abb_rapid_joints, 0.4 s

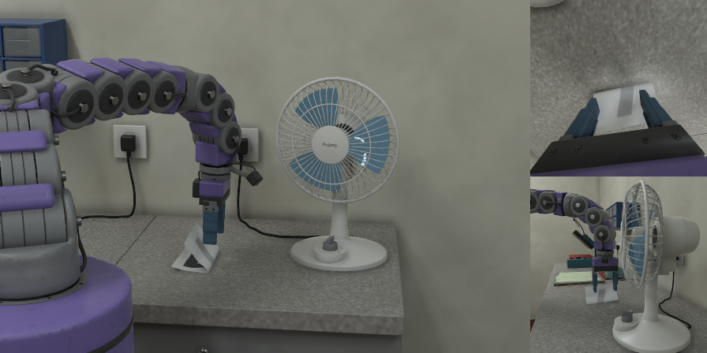R joints -44 25 29 5 -11 27 -118, 671 29 65, -2 4 -100, -96 -29 0, 72. Torso joints 145. Base. Camera -923 -820 638, 88 40 -24, 42 -91 0
MoveAbsJ [-44.3,25.0,29.2,4.7,-10.8,26.9,-117.9], vmax, fine, tool0;
g_MoveTo 71.5;
Set_torso [144.6];
Set_base [0.0,0.0,0.0];

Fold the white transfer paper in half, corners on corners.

MoveAbsJ [-44.9,25.3,28.9,6.0,-10.2,25.0,-116.1], vmax, fine, tool0;
Set_base [0.0,0.2,0.0];
